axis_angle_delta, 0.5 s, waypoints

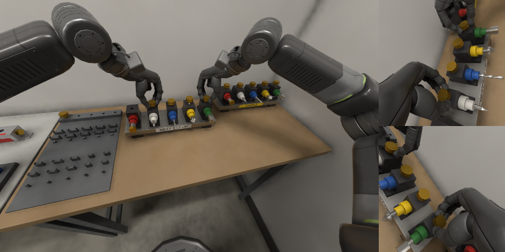R 579 -199 106, 0 0 -100, 89 45 0, 17, tips 15 30 124, 24 62 125, 6 62 125, -10 40 63, -21 39 57. L 579 -3 106, 0 0 -100, -67 75 0, 16, tips 15 -31 124, 24 -63 125, 6 -63 125, -10 -40 64, -21 -39 58. Base. Head -15 31. Camera 218 -24 362, 66 -22 -72, -24 -97 7

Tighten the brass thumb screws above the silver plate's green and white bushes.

right position: 0.1 0.1 0.1; rotation: 0.01 0.01 -1.00 18.8; gripper: 0.1; thumb: 0.3 3.4 -1.5; index: -0.3 -1.6 -0.6; middle: 0.0 -1.5 -0.8; ring: 0.0 0.0 -0.5; little: 0.0 0.0 -0.3
left position: 0.0 0.0 0.0; rotation: 0.01 0.00 -1.00 17.6; gripper: 0.1; thumb: 0.4 -3.4 -1.6; index: -0.3 1.7 -0.7; middle: 0.0 1.6 -0.8; ring: 0.0 0.0 -0.4; little: 0.0 -0.1 -0.4
